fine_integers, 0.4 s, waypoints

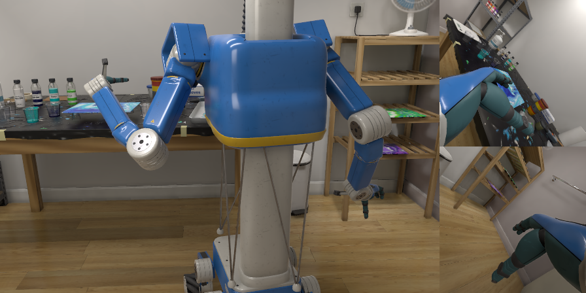R 47 -511 466, 18 -40 -90, 48 -76 43, 96, tips 15 -12 123, 21 106 124, 4 106 125. L 346 463 963, 78 -62 -3, -61 -78 14, 96, tips 15 12 123, 21 -106 124, 4 -106 125. Base. Camera -1189 391 1149, 93 -21 -29, -22 -98 -1
4707,-51139,46558,25970,7294,878,9600,1503,-1202,12308,2121,10564,12425,405,10633,12532,34605,46346,96262,18605,-5052,17174,9600,1515,1193,12311,2123,-10562,12425,409,-10615,12531,0,0,0

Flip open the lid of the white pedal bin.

4713,-51101,46571,25968,7295,875,9600,1500,-1198,12309,2123,10560,12426,403,10630,12534,34647,46375,96240,18610,-5044,17165,9600,1515,1193,12311,2122,-10561,12426,409,-10614,12531,-2403,-11006,1338
